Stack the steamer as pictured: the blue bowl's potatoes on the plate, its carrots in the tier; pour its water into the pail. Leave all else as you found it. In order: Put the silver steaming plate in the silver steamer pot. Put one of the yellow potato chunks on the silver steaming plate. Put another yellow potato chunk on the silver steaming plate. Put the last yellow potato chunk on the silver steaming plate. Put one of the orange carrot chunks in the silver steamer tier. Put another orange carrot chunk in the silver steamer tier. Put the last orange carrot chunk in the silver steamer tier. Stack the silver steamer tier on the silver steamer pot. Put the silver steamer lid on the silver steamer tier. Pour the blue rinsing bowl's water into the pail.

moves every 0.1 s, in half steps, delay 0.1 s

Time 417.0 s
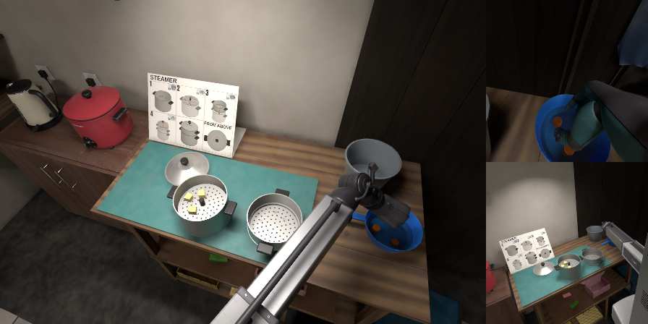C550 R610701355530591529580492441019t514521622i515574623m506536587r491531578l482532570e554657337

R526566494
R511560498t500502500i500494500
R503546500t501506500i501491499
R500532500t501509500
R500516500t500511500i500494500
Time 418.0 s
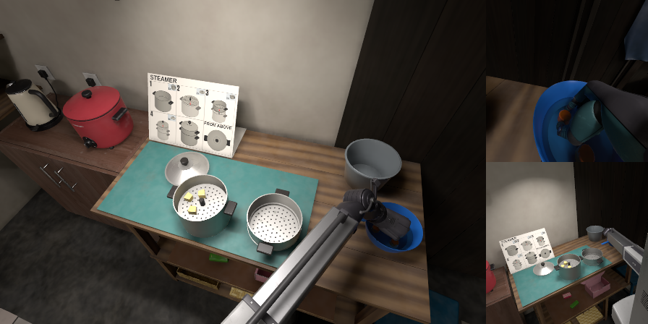C550 R615719354530591529580492441006t515530622i515567623m506536587r491531578l482532570e559672336

R500496500m500498496r500499496l501499496
R500472500m500498496r500499496l501499496
R497444500503500500500m500498496r500499496
R480422501508498496500m501499496r500499496l501500497
R459412503512496489500m501499496r500499496
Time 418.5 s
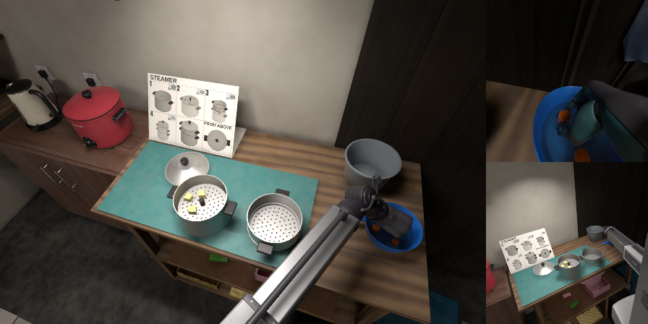C550 R615712354530591530580493441004t515530622i516565623m506533581r492530573l483530563e558667336

R433420504517496483500
R414436508522498479500t501511497i501491498m500500497r500499496l500500498
R401456508525498478500t501512496i501489498m500500497r500499496l500500498
R395468509524496480500t502514496i502488498m500500497r500499496l501500498
R394478511520496482500t502515495i502486497m500500496r500500496l501501498
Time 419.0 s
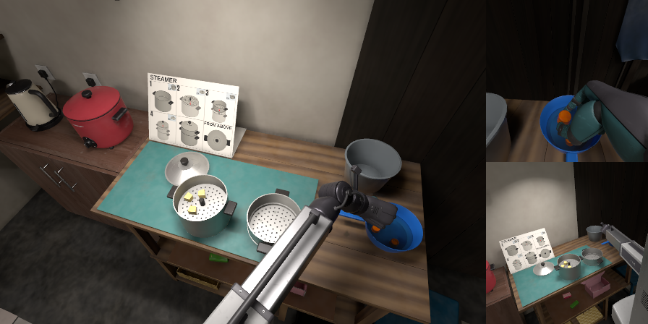C550 R596693356542579545581490442003t515530622i515566623m507532576r492528568l483530560e535656329

R391484512515496486500t502516495i502485497
R391490512509494491500t502517494i502484496m500500497
R393496513502494497500m500500497r500501497
R394500515495494504500
R394504515490494510500
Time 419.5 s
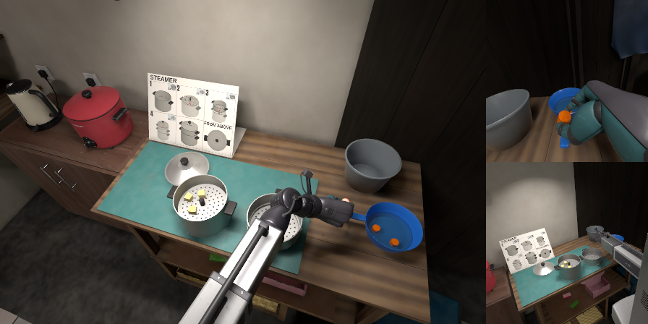C550 R567688359548568556582488444003t515531622i515565623m507532571r492529565l483531557e506658324

R396510515483494517500
R398518516478494521500
R400528517475494524500
R402538517475494524500
R415554516477494523500
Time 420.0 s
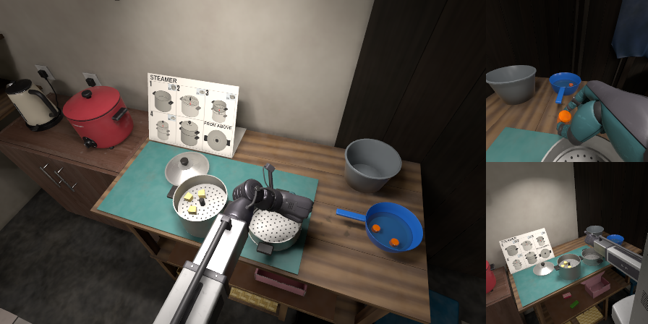C550 R537692363535582546586492450003t515531622i515565623m507532570r492529564l483531557e486654328

R430570512481494521500
R458578507487496515500
R486576502t501513496i502488498l501500500
R499560502t500504499i500496499r500500499l500499500
R500536500t500499500i499500500r500500501l500500501
